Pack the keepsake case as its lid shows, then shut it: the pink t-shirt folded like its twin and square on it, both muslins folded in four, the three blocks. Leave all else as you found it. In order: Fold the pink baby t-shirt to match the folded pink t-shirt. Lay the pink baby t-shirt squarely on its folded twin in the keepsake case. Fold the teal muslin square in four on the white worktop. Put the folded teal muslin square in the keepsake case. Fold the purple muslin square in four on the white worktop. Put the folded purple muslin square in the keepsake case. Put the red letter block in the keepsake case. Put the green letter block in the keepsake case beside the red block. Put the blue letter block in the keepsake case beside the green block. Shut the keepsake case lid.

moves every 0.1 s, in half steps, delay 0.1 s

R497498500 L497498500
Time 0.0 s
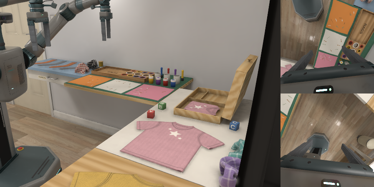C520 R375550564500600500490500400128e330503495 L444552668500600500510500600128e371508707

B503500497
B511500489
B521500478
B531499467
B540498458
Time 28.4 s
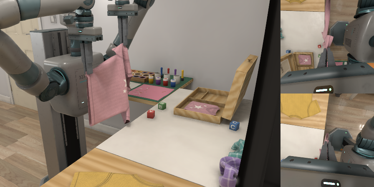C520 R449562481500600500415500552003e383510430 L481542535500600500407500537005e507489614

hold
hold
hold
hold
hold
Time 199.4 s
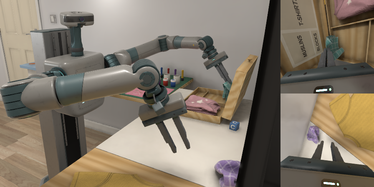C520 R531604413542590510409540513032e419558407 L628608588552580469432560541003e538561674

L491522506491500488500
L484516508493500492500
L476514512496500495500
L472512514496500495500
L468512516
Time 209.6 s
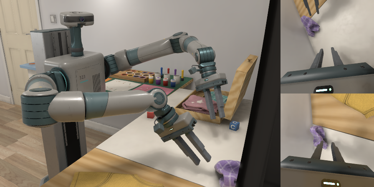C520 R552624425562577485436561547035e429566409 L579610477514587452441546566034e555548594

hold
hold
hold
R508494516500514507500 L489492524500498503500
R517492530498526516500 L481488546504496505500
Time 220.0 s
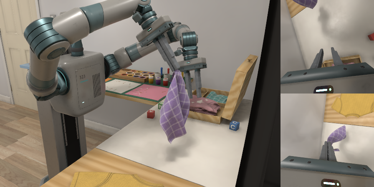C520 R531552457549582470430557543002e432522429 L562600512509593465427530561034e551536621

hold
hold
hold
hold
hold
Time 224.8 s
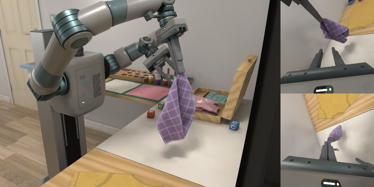C520 R535556457521590462457543579002e447516446 L535571494546535419422560482040e549533617

R500500500506516502500 L466468452466492502500
L474478465476494502500
R499498502500506500500
Re504496505
hold
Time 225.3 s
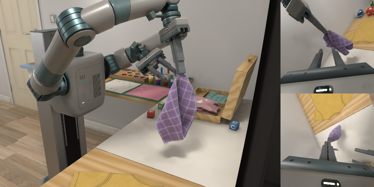C520 R535556457517591463463541584002e449515448 L530566486550521416423554468040e551535606

hold
hold
hold
hold
R498500499
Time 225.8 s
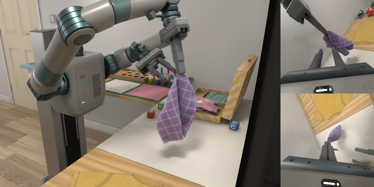C520 R535556457517591462463541583002e449514448 L530566487550521416423554467040e551535606

L498498503
hold
hold
hold
hold
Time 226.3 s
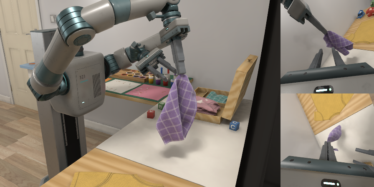C520 R535556457517591462463541583002e449515448 L530566487550521416423554467040e551535606

hold
hold
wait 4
L509502482
L522506464e506518479
L531510448e508522473
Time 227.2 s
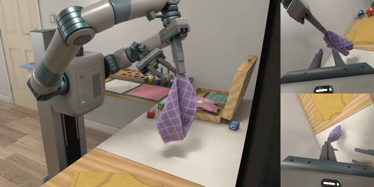C520 R535556457517591462463541583002e449515448 L532567484550521416423554467040e551536604

L534510445498500499497e509520474
L531508446
L531510446
L532510447
L530510450
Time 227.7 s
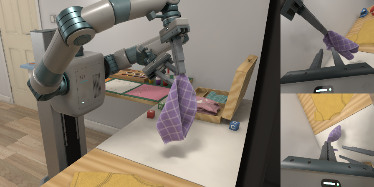C520 R535556457517591462463541583002e449515448 L539569472550520416423555467037e553541597

L521506466e504516481
Le502506491
hold
hold
hold
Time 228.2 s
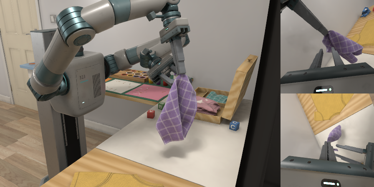C520 R535556457517591462463541583002e449515448 L542570468550520416423555467037e553542595

hold
hold
hold
hold
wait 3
L497498500500500500463
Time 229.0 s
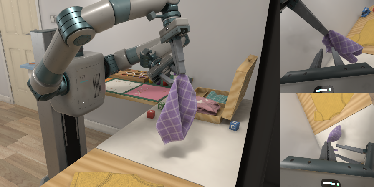C520 R535556457517591462463541583002e449515448 L542570468550520416423555467037e553542595

hold
hold
hold
hold
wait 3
R497498500500500500511
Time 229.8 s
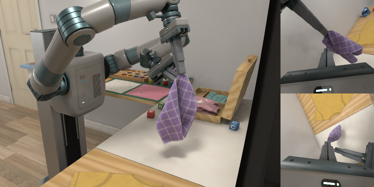C520 R535556457517591462463541583002e449515448 L542570468550520416423555467002e553542595

hold
hold
hold
R499498502500500500513
hold
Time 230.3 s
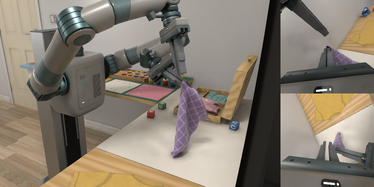C520 R535556456516591462463541584026e449515448 L542570468550520416423555467002e553542595

hold
hold
R492488497502500501507 L499498502
R482470487506500502500 L500498503
R471452476508500503507e478482499 L502498504
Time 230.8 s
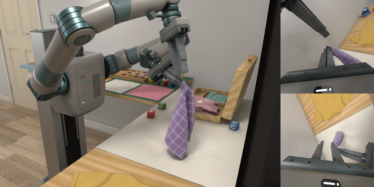C520 R535555456516592464463540584033e448514448 L542570468550520416423555467002e553542595

R460444467510500503500e464470501 L501498506
R455452466513502500500e455468496 L501496508501502506500
R457470470518506493500e448486476 L502494511502504517500
R461492476521508488500e446504455 L505488514505508526500
R463506480524508485500 L504482515506508532500
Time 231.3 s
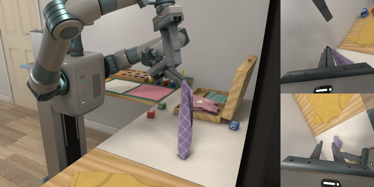C520 R526547449517595473466531589040e437510444 L543570469547525415418549469002e553542600

R462514484525510484500 L502474517505510534500
R462518487526510482500 L500468520505510534500
R463522490526510482500 L500464520504510535500e489474552
R464524491526510482500 L499460522505508536500e487470548
R465528494525510484500 L500460520506508535500e486472542
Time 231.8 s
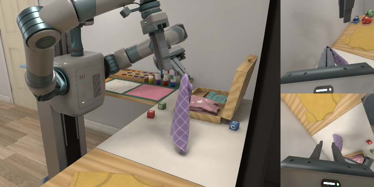C520 R519551446529595490476518595040e423516430 L544564473533539414407527477002e551536611

R468530496525510484500e446554439 L500458517506510535500e489480534
R471532498525510484500 L501460516505510534500e492488527
R476530502526510482500 L499462512505510534500e497494518
R478530506523506480500 L498466509506508529500e498498506
R481530508518502473500 L498468506508510519500e498496493
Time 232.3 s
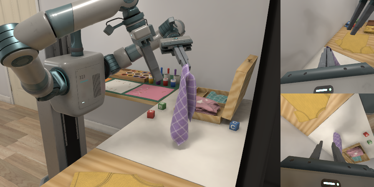C520 R513558445541591504484502599040e410527418 L544556476516549414401504484002e549533617

R483532512512498467500 L498470503511510508500
R488534516509496464500 L497470500515512504500
R490536520508496463500 L497472500514512501500
R493538522508496463500 L497472500514512501500
R495542526509496462500 L499474502514512501500
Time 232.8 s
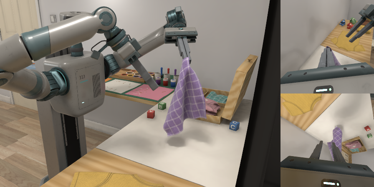C520 R511566448563577511483500599040e394541410 L544550476507558419400501493002e548531613

R496544529509496462500 L499474502514512501500
R499546532509496462500 L497474500514512501500
R501546536509496462500 L497474500516512499500
R506548539509494462500 L497474500516512499500
R506550542506494462500 L497474500514514501500
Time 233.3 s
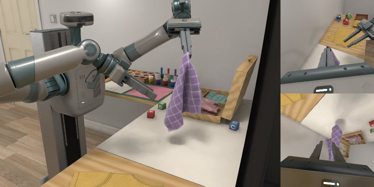C520 R511576455582555517480499598040e382556405 L544544476499567426400501502002e547528605

R509552544506496462500 L496474499514512501500
R510552547508496463500 L496476499513512500500
R510546547507496468500e504566488 L494480501513510500500
R506528532506496479500e503540492
R501510518e502518497 L498492503503504500500
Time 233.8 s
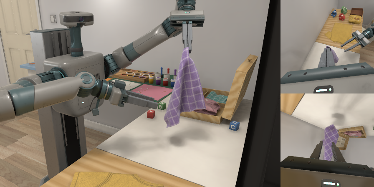C520 R513587463592532522477500597040e380570402 L543540475493574433401500510002e545525597

R500500507500498497500
hold
hold
hold
hold
